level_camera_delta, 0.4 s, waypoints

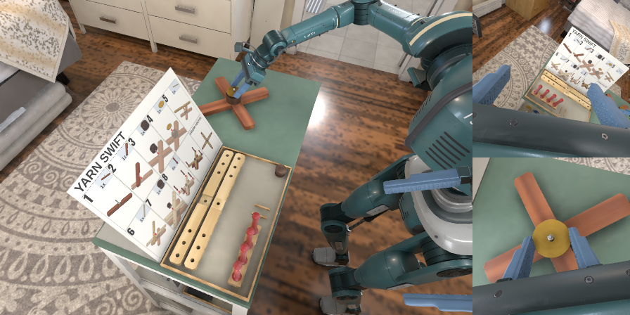R 17 708 830, -56 82 -9, -16 -1 99, 49. L 194 315 126, -86 50 13, 3 -20 98, 110. Base. Camera 777, 2 80 60, 100 -2 0

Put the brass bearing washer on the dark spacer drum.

R500509500500500500496 L500500500
